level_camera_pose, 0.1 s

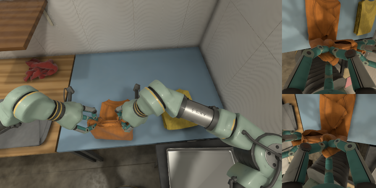R -69 544 210, -45 89 9, 77 44 -46, 1, tips 0 -9 143, 8 1 142, -8 5 143. L -188 544 208, 43 89 15, 70 -43 57, 3, tips 0 8 145, 9 -3 146, -9 -6 145. Base. Camera 729, 0 86 52, 100 0 0
R483636303455589509577544454001t500500500i500500500m500500500 L453636302543589515570457557003t500500500i500500500m500500500 B500500500

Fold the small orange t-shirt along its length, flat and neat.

R483640309456589509574542448022t500521486i472488477m528484475 L453640308542590514567459562033t500474481i466518468m532519470
